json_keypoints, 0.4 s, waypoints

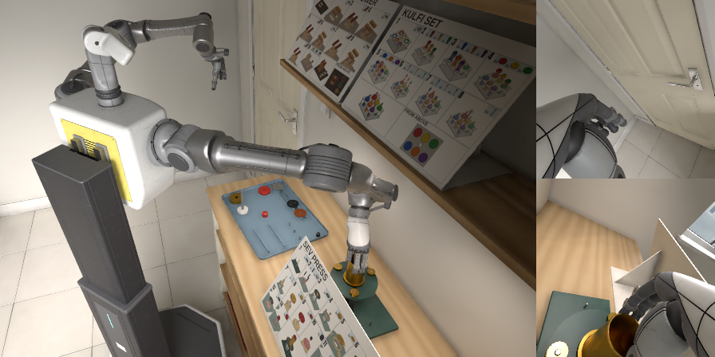R 271 -707 186, 0 0 -100, -95 -32 0, 52, tips 13 16 134, 26 84 136, 7 84 136, -11 43 71. L 661 82 488, 0 0 -100, -94 -35 0, 104, tips 9 10 133, 25 -112 135, 6 -113 135, -11 -113 131. Base. Camera -555 -843 1083, 70 39 -59, 49 -87 1
{"right": {"points": [270.8, -707.2, 305.5, 304.7, -695.9, 185.5, 236.9, -718.9, 185.5], "thumb": [12.9, 16.0, 134.2], "index": [25.7, 84.1, 135.6], "middle": [6.5, 83.6, 136.0], "ring": [-10.8, 43.2, 71.0]}, "left": {"points": [661.4, 81.9, 608.3, 603.1, 60.7, 488.4, 719.2, 103.4, 488.2], "thumb": [8.8, 9.9, 133.1], "index": [24.9, -112.5, 134.8], "middle": [6.5, -112.6, 135.3], "ring": [-11.4, -113.2, 131.3]}, "base": [0.0, 0.0, 0.000]}

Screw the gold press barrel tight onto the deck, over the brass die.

{"right": {"points": [270.9, -707.3, 305.2, 297.5, -707.2, 185.1, 243.9, -707.3, 185.2], "thumb": [14.8, 40.5, 129.2], "index": [24.7, 73.2, 133.6], "middle": [6.5, 72.3, 132.7], "ring": [-10.8, 43.2, 68.0]}, "left": {"points": [661.5, 81.8, 608.2, 603.3, 60.6, 488.3, 719.4, 103.3, 488.1]}, "base": [0.0, 0.1, 0.000]}
